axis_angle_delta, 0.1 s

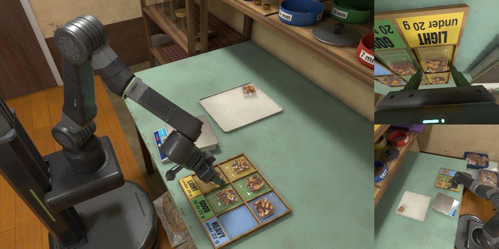R 447 -383 33, 55 0 -84, -1 100 0, 72. Base. Camera 161 -865 781, 28 68 -68, 90 -42 -5

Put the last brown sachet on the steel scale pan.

position: 0.0 0.0 0.3; rotation: -0.83 -0.50 -0.26 0.1
base: 0.0 0.0 0.0
